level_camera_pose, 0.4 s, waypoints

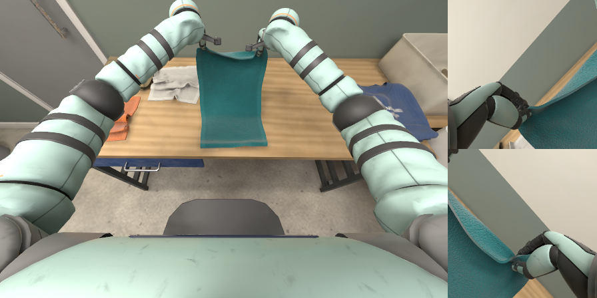R 138 347 605, 0 95 31, 0 -31 95, 1, tips 14 32 104, 17 46 104, 5 45 104. L -81 330 607, 0 95 31, 0 31 -95, 0, tips 17 -38 102, 19 -46 105, 7 -43 104. Base. Head 0 57. Camera 1382, 0 89 46, 100 0 0
R535587401500595531500469595001t500500500i500500500m500500500 L480582402500595531500531405000t500500500i500500500m500500500 B500500500 E500500

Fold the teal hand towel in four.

R535583407500593538501462593000t504538476i499477487m499489494 L480579407500593538500538407000t502470480i497525485m498510495 E499500
